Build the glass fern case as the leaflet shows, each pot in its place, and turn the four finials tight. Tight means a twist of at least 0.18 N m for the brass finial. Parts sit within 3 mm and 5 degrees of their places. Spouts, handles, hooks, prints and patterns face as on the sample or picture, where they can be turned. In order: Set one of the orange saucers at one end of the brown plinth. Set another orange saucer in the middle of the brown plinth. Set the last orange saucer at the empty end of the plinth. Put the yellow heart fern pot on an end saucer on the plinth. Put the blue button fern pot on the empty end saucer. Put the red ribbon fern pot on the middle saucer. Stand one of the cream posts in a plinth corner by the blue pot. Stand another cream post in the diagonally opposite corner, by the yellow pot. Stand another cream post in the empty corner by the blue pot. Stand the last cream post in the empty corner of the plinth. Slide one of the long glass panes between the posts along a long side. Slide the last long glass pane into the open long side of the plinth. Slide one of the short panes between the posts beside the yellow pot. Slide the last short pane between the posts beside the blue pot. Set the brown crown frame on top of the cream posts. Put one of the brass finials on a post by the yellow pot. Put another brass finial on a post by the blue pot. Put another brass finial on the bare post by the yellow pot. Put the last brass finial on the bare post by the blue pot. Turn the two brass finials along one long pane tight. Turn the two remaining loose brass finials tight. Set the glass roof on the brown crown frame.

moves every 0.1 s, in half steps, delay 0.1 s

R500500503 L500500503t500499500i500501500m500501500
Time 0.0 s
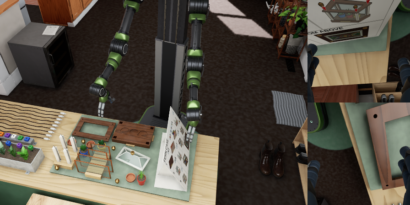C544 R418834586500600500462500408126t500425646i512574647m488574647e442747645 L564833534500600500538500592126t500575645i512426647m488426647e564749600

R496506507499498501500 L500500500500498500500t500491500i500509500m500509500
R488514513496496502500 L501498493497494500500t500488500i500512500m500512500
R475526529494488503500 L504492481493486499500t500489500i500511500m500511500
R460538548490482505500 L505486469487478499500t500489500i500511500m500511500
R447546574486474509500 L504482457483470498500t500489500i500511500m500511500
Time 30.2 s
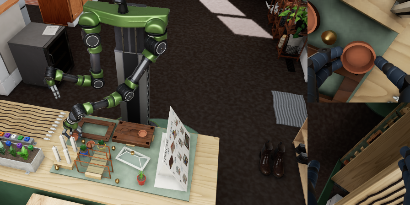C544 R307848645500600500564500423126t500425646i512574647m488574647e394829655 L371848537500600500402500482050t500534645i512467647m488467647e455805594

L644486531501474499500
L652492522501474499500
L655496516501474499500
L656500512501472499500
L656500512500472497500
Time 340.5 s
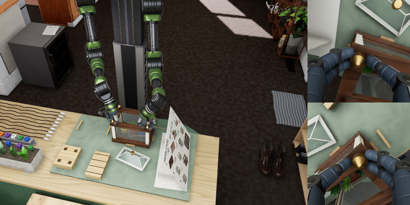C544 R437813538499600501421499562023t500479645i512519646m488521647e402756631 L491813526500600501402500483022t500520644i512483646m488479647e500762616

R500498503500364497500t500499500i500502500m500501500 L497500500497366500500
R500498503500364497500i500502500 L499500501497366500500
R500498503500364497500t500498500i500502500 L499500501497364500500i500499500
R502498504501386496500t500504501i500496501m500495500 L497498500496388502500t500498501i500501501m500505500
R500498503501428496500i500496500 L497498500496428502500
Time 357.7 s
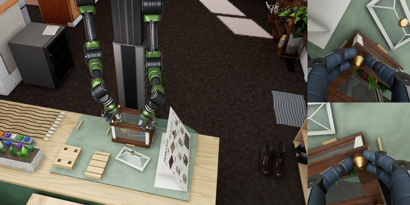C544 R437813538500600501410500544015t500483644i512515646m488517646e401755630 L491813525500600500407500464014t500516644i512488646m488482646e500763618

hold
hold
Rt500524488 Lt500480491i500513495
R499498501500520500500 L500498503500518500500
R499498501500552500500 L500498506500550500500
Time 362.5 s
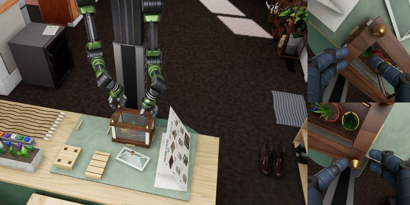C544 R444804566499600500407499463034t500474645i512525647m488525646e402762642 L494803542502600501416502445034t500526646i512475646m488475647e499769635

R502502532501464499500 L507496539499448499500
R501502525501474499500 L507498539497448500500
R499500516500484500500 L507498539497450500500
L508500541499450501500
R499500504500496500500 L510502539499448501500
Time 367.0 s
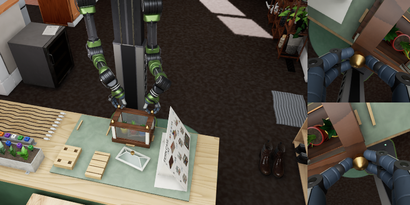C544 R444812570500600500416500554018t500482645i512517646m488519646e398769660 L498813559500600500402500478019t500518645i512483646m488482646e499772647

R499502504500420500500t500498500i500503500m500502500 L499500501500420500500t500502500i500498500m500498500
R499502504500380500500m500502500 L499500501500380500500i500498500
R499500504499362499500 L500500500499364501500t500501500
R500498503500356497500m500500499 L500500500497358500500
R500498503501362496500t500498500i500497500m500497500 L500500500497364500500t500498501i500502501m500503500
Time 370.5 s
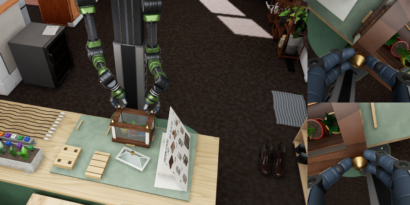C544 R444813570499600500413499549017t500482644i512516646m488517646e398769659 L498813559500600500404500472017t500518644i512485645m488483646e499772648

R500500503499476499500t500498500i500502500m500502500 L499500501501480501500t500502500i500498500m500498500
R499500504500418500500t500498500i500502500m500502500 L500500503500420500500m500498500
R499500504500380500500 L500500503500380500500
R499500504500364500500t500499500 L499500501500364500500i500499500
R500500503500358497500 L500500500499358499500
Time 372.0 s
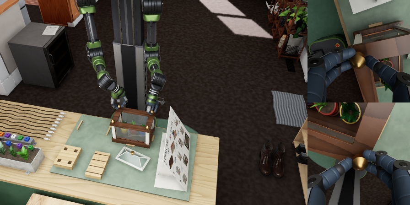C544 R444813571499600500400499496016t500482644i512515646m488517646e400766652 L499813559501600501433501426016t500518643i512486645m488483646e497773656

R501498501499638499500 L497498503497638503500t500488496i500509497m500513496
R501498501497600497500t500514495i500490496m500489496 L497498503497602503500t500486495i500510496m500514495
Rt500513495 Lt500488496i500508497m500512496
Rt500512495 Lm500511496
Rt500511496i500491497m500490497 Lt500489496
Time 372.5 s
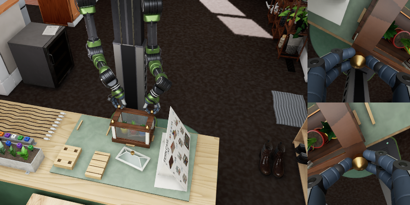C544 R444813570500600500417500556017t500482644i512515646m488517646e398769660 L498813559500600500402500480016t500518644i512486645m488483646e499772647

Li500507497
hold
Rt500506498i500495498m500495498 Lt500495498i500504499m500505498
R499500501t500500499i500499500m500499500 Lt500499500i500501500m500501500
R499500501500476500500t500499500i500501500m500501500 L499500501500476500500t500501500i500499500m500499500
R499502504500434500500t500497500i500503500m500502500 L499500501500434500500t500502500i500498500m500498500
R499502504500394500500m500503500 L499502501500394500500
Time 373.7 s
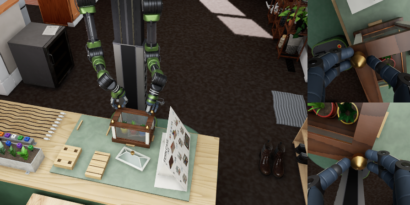C544 R444813571499600499406499465025t500478645i512519647m488521647e401764646 L499813559500600502459502409022t500521644i512483646m488481646e496773660

R500500503t500504500m500496500 Lt500478491i500517493m500519493
Rt500503499i500498499m500498499 Lt500476489i500519492m500520492
R499500501500520500500t500509496i500493497m500493497 L497500503500520500500m500520492
R499500501500564500500t500513494i500489496m500489496 L497500503500564500500t500483493i500514495m500516494
R499500501500602500500t500512495m500490496 L497500503500602500500t500487495i500510496m500513496
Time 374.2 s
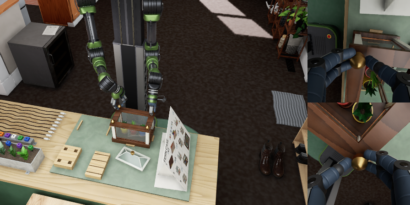C544 R444813571500600499416500445019t500481645i512516646m488517647e402763644 L499813558500600500480500402015t500517643i512487645m488483645e496773661

R499500501500626500500t500512495i500489496m500489496 L497500503500626500500t500488495m500512496
R500500500499636499500t500509497i500492498m500492497 L497500503499636501500t500488496i500509497
R500500500499638499500t500510497m500491497 L497500503499640501500t500488496
R500498500497616497500t500505499i500496499m500495499 L497498503497618503500t500494498i500505498m500506498
R501498501497574497500t500501500i500500499m500499500 L497500503499576501500t500499500i500500499m500499500
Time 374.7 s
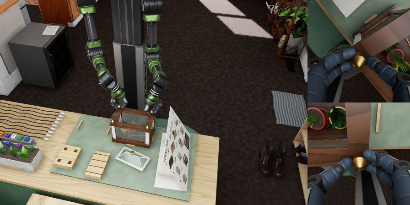C544 R444813570499600500403499523017t500482644i512516646m488517646e399768656 L498813559501600501415501447016t500518644i512487645m488483646e498772652

R501498501497512497500t500499500i500501500m500501500 L499500501499512501500t500501500i500498500m500498500
R500500503499448499500t500497500i500502500m500502500 L499500501500448500500t500502500i500498500m500498500
R499500504500400500500m500502499 L500500503500400500500
R499502504500374500500i500501499 L499500501500374500500
R499500504501364499500 L499500501499364501500
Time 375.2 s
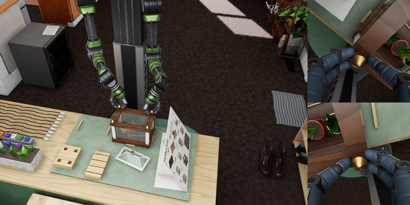C544 R444813571499600500404499529022t500479645i512518646m488519647e399768657 L499813559500600500412501452021t500521644i512484646m488481646e498772651

R500500503501362499500i500501500 L500500500497362500500
R500498503500384497500t500504501i500498501m500497501 L499500499497384500500t500498501i500500501m500503501
R500498503500426497500 L499498499496426499500
Rt500502500i500500501m500499500 Lt500498501
Rt500505498i500496499m500496499 L499500501497490500500t500501500m500501499
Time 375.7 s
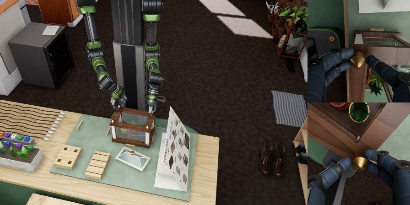C544 R444813571500600499415499448021t500481646i512518647m488519647e402763644 L499813559500600501477501403021t500520645i512483646m488482647e496773661

R499502501500520500500t500510496i500492497m500492497 L497500503500522500500t500492497i500507498m500508497
R500502500500564500500t500512495i500490496m500491496 L497502503500564500500t500489496i500509497m500511496
R500502500500602500500m500490497 L497500503500602500500t500491497i500507497m500508497
R499500501500626500500t500511496i500491497m500490497 L497500503499626501500t500491497m500509497
R499500501499636499500t500512496i500490497m500489497 L497500503499636501500i500506498
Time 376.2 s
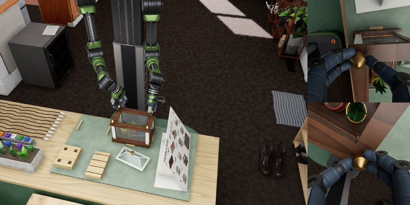C544 R444813571499600499405499467017t500483645i512516646m488518646e401764647 L499813559500600501456501410017t500518644i512486646m488483646e496773659

R499500501499638499500t500513495 L497500503499640501500
R500500500497616497500t500506498i500495499m500494499 L497498503499616501500t500495499i500503499m500504499
R501500501497574497500t500501500i500501500m500501500 L497498503499574501500t500499500i500500499m500499500
R500500503499512499500t500498500i500502500m500502500 L499500501499512501500t500501500i500498500m500498500
R500500506500448500500t500497500i500503500m500503500 L499500501500448500500t500503500i500497500m500497500
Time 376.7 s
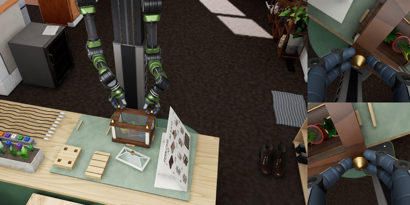C544 R444813570499600500414500550019t500482645i512517647m488519647e398769660 L498813559500600500403500474019t500519645i512485646m488482647e499772648

R499500504500400500500 L501500501500400500500
R499502504501374499500t500498500 L499500501500374500500
R500500503500364497500 L499500501499366501500i500496500m500498500
R500500503501362496500 L500500500497362500500
R500498503501384496500t500504501i500497500m500495500 L499500499497386500500t500496501i500502501m500504500
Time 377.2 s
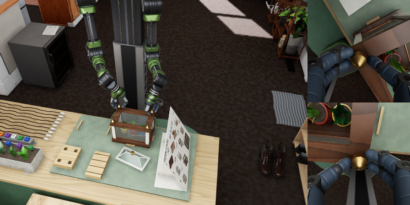C544 R444813571499600499402499482024t500479645i512519647m488521647e400765649 L499813559500600501444501417025t500522645i512481646m488479647e497773658

R500498503501426499500 L499498499497426500500m500505500
Rt500499500i500499500m500499500 Lt500496500
Rt500504498i500497499m500497498 L499500501497488500500t500497499i500502499m500503499
R499502501500520500500t500508496i500494498m500494497 L497502503499520499500t500493497i500504498m500506498
R500502500500564500500t500510496i500492497m500492497 L496502504500564500500t500492496i500505497m500507497
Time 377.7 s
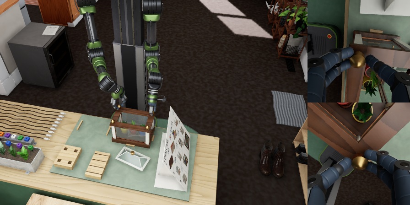C544 R444813571500600499417500444021t500480645i512518647m488518647e402763644 L499813558500600500482500402020t500519646i512483647m488481647e496773661

R500502500500602500500t500511496i500491497m500491497 L496500504500602500500t500494497i500504498
R500500500499626499500t500509496i500492497m500492497 L497500503499626501500t500493498i500506499m500508498
R499500501499636499500t500510496i500492497 L497498503499636501500t500489497i500507498m500509497
R499500501499638499500 L499498501499640501500t500488496i500508498m500510497
R500498500497616497500t500505499i500496499m500496499 L499498501499618501500t500494498i500504499m500505499
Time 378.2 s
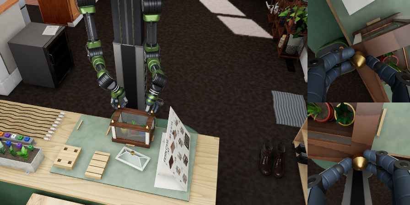C544 R444813571499600500400499504017t500482644i512516646m488517646e399767653 L498813559500600501427501432017t500518645i512485646m488483646e497773655

R501498501497574497500t500501500i500500501m500500501 L499498501499576501500t500500499i500499500m500499500
R501498501497512497500t500499500i500502500m500502500 L499500501499514501500t500502500i500498500m500498500
R500500503500448500500t500498500i500502500m500502500 L499500501500448500500t500503500i500497500m500497500
R499502504500400500500 L499500501500400500500
R499502504500374500500 L499500501500374500500
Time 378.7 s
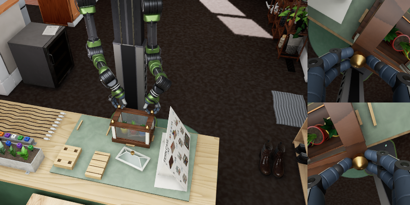C544 R444813570499600500407499536022t500480645i512519646m488519646e399768657 L499813559500600500408500460022t500521645i512482646m488481647e498772651

R499500504500364497500t500499500 L499500501499364501500i500497500m500498500
R500500503500362497500 L500500500497362500500i500497500
R500498503503384497500t500503501i500497500m500496500 L500500500497384500500t500496500i500503500m500504500
R500498503501426499500t500503501 L499500499497426500500m500505500
L497500500497466500500
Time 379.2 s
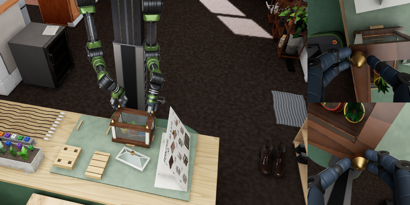C544 R444813571500600499413500451021t500480645i512518646m488518646e402763644 L499813559500600501473501404022t500520645i512481646m488481647e496773661

Rt500506497i500495498m500495498 L499500501t500498499m500503499
R499502501500520500500t500514494i500489496m500490496 L497500503499522499500t500491497i500506498m500508497
R499502501500564500500t500514493i500489495m500489495 L497500503500564500500t500485494i500510496m500512495
R500500500500602500500t500511496i500490497m500490497 L497500503500602500500t500487494i500509496
R500500500500626500500t500508497i500493498m500492498 L497500503499626501500t500487495i500510497m500513496
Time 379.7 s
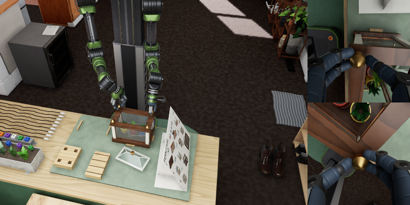C544 R444813571499600500408499460017t500482644i512516646m488517646e401764647 L499813559500600501464501407017t500517644i512484646m488483646e496773659

R500500500499634499500t500511496i500491497m500491497 L497498503499636501500i500510497
R499500501499638499500t500510496i500492497 L497498503499640501500t500485494i500511496m500514495
R500500500497616497500t500510497 L497498503499618501500i500510496m500513495
R501500501497574497500 L497498503499576504500
R501498501497536497500 Lt500486495i500509497m500512496
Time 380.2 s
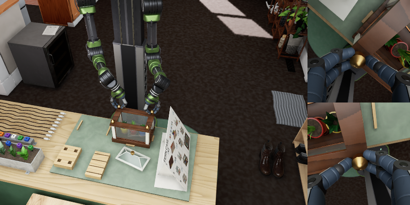C544 R444813570499600500411499545017t500482644i512516646m488517646e398769659 L498813559501600500405501469016t500518644i512485646m488483646e499772648

hold
Rt500509497i500493498m500492498 L500498503500504500500
Lt500487495i500508497m500511496
Rt500508497 Lt500488496
Rm500492497 Li500507497m500510496
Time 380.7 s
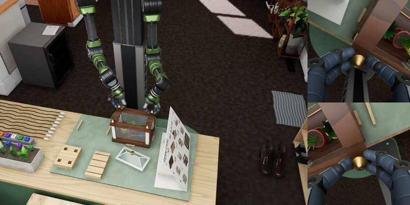C544 R444813570500600500415500553017t500482645i512516646m488517646e398769660 L498813559500600500402500478017t500518645i512485646m488483646e499772647

Ri500493498m500493497 Lt500489496
Rt500507497i500494498
Rt500507498m500493498 L500498503m500509497
Li500506498
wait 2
Rt500504499i500497499m500496499 Lt500494498i500503499m500505498
R499502501500492500500t500500499i500499500m500500499 L500498503500492500500t500501500i500501500m500501500
R499502504500456500500t500498500i500502500m500502500 L500498503500456500500t500502500i500499500m500499500
R499502504500416500500t500497500i500503500m500503500 L500500503500414500500t500502500i500497500m500497500
R499502504500384500500t500497500i500503500m500503500 L499500501500382500500t500502500m500497500
R499502504501368499500t500498500 L499500501499368499500i500497500
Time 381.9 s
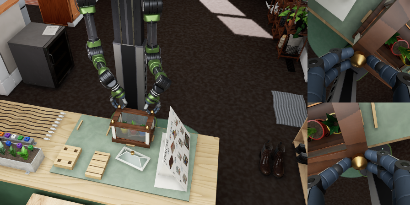C544 R444813571499600500404499529023t500479645i512518646m488519646e398768658 L499813559500600501412500452022t500521645i512483646m488481647e498772650

R499500504501362499500 L499500499499364499500
R500500503500368497500t500503500i500497500m500496500 L499500499497370500500t500497500i500502500m500504499
R499498501500404497500t500504500i500496500 L499500499496404502500t500496500
Rm500496500 Lm500504500
R500500503t500503499i500497499m500498499 Lt500497499i500502499m500503499
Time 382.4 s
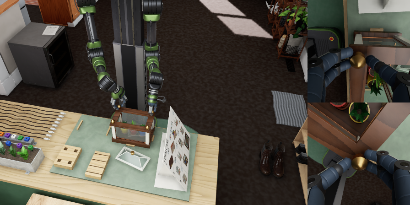C544 R444813571500600499415500448021t500480645i512517647m488518646e402763645 L499813559500600500477500403020t500520645i512483646m488481647e496773660

R500500503500502500500t500511496i500491497m500492497 L497500503499502499500t500490496i500507498m500509497
R499502501500542500500t500519492i500485494m500486495 L497500503501542499500t500484493i500512495m500514494
R499500501500584500500t500517493i500486495 L497500503501584499500t500486494i500510496m500513495
R499500501500618500500m500486495 L499500504500618500500t500490497i500507498m500511497
R499500501500632500500t500515494i500488495 L497498503499634501500
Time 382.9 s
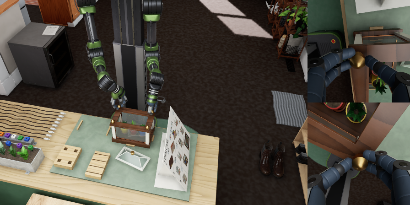C544 R444813571500600499405499468016t500483644i512515646m488517646e401764646 L499813559500600501457501410016t500517644i512486645m488482646e496773660

R500500500499638499500t500514495i500489496m500488496 L497498503499640501500t500488496i500508498m500513496
R500500500499632499500t500511496i500492497m500491497 L497500503499634501500t500490496i500506498m500510497
R501500501497596497500t500504499i500497499m500497499 L497500503500598503500t500496499i500502499m500503499
R501500501497546497500t500499500i500501500m500501500 L499500504500548503500t500501500i500499500m500499500
R500500503499478499500t500498500i500502500m500502500 L500500503500478503500t500502500i500497500m500497500
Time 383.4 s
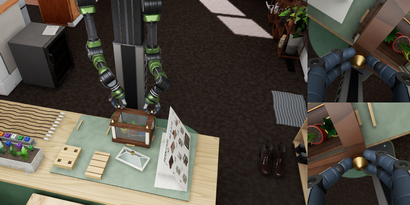C544 R444813570500600500414500551019t500482645i512517646m488518646e398769660 L498813559500600500403500475018t500519645i512485646m488482647e499772647

R499500504500422500500t500497500i500502500m500502500 L500500503500422500500t500502500i500497500m500497500
R499500504500384500500 L500500503500384500500
R499500504500368497500 L500500500499368499500
R500500503500362497500 L500500500497362500500
R500500503500368497500t500502501i500498500m500496500 L499498499497368500500t500501501i500501501m500505500
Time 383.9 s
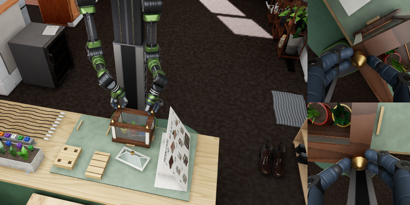C544 R444813571499600499400499492023t500479645i512518646m488520646e399767653 L499813559500600501435501424023t500521645i512483646m488479647e497773655

R500498503501404499500t500503501 L499498499496404502500t500495498i500503499m500505498
R500498503501446499500 Lt500484494i500511496m500512495
R500500503t500503499i500498499m500498499 Lt500477490i500516493m500517493
R500500503500502500500t500510496i500492497m500493497 L497500503499502499500t500482493i500513495m500515494
R499500501500542500500t500515493i500488495m500489495 L496500504500542500500t500487495i500509497m500513496
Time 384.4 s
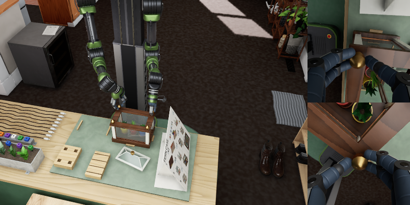C544 R444813571500600499417500444018t500481645i512517646m488517646e402763644 L499813558500600500481500402016t500517644i512486645m488482646e496773661

R499500501500584500500t500512494i500489496m500490496 L496500504501584499500t500488496
R499500501500616500500t500513495i500489497m500489497 L497500503500616500500
R500500500500632500500t500512496 L497500503499632501500t500488496m500512496
R500500500499638499500i500490497m500490497 L497500503499638501500t500486494m500513495
R500500500497632497500t500509497i500493498m500493498 L499500504499634501500t500489496i500507498m500510497
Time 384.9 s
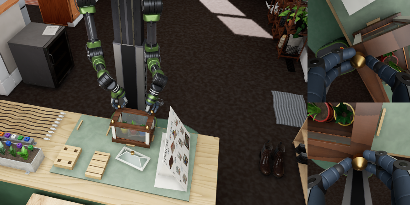C544 R444813570499600500401498514017t500482645i512515646m488516646e399767654 L499813559501600501421501439016t500518644i512487645m488483646e497772653

R501498501497596497500t500503499i500498499m500498499 L499498504499598501500t500496499i500502499m500503499
R501500501497546497500t500499500i500501500m500501500 L500498503500548503500t500501500i500499500m500499500
R500500503499478499500t500498500i500502500m500502500 L500500503501480501500t500502500i500498500m500498500
R500500503500422500500t500497500i500502500m500502500 L500500503500422500500i500498500m500498500
R499500504500384500500 L500502503500384500500
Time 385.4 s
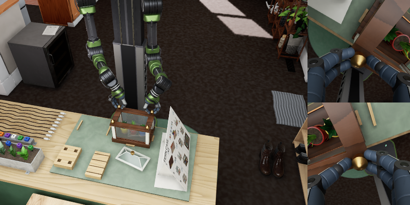C544 R444813570499600500407499537022t500480645i512518646m488519646e398768658 L499813559500600500408500460021t500521645i512484645m488481646e498772650

R499500504501368499500 L499500501500368500500m500499500
R499500504500362497500t500501500i500503500m500502500 L500500500499362499500
R500500503501368496500t500503501i500498500m500496500 L499498499497368500500t500502501i500500501m500503500
R500500503501404496500m500496500 L499498499494404500500t500496499i500502500m500504499
R501498501501446499500t500501500i500498500m500498500 Lt500485495i500510497m500512497
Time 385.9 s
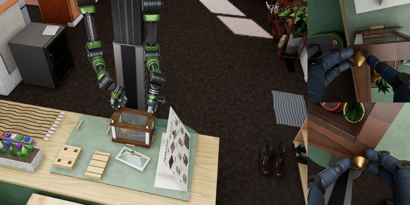C544 R444813571500600499410499457022t500480645i512519646m488519647e401764647 L499813559500600501467501405022t500522645i512483646m488481646e496773659

R500500503t500508497i500494498m500494498 L499500501497480500500t500475489i500518493m500518493
R500500503500500500500t500511495i500492497m500492497 L497500503500502500500t500482493i500513495m500516494
R499500501500542500500t500509496m500493497 L497500503500542500500t500486495i500511496m500515495
R499500501500584500500t500510496i500491497m500492497 L497500503500584500500t500488495i500510496m500514495
R499500501500618500500t500510497m500491497 L497500503500616500500t500489496i500509497m500513496
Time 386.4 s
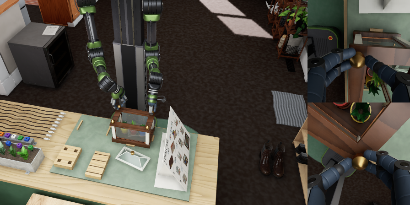C544 R444813571500600500408500460017t500482644i512516646m488516646e401764646 L499813559500600501464501407016t500517644i512486645m488483646e496773660

R499500501500632500500t500511496i500491497m500491497 L497500503499632501500i500508497m500512496
R500500500499638499500t500512496i500490497m500490497 L497500503499640501500
R500500500499632499500t500509497i500493498m500493498 L497500503499634501500t500490497i500506498m500509497
R500498500497596497500t500503499i500498499m500498499 L499500504499598501500t500497499i500502499m500503499
R501498501497546497500t500499500i500501500m500501500 L499500504499548501500t500501500i500499500m500499500
